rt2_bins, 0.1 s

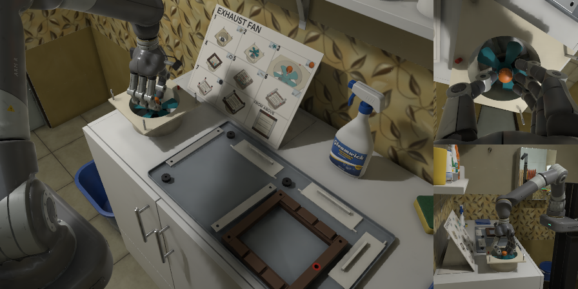R 592 290 89, -7 -1 -100, -97 -22 7, 38, tips 0 -31 176, 30 27 177, 0 30 178, -30 28 177. Camera 26 -464 809, 53 47 -71, 65 -76 -2

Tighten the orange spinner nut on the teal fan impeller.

0 128 128 128 128 128 128 188 128 128 128 128 128 128 128 128 128 128 128 128
